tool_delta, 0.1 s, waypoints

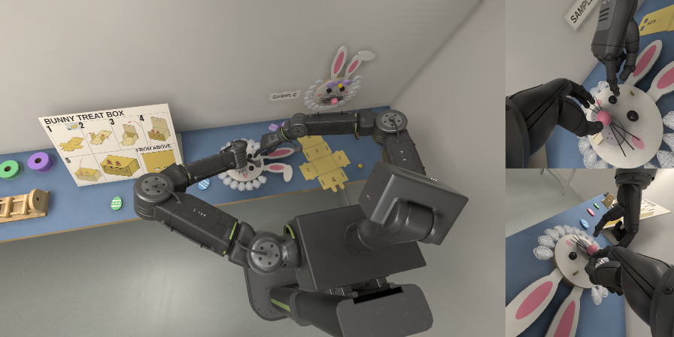R 120 947 494, -4 100 -1, -99 -4 -14, 0, tips 27 65 80, 24 91 102, 5 34 54, -9 31 49, -19 31 46. L 17 925 467, 0 100 0, -11 0 -99, 33, tips 13 -17 104, 20 -62 105, 6 -63 105, -9 -34 55, -18 -33 50. Base. Camera 1019, 6 91 41, 100 -7 0

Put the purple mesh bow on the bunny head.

R500500499500500500500t500500500i500501500m500500501r500500500l500500500 L500500499500500499499t500500500i501501500m500499500r500500499l500500500 B500499500
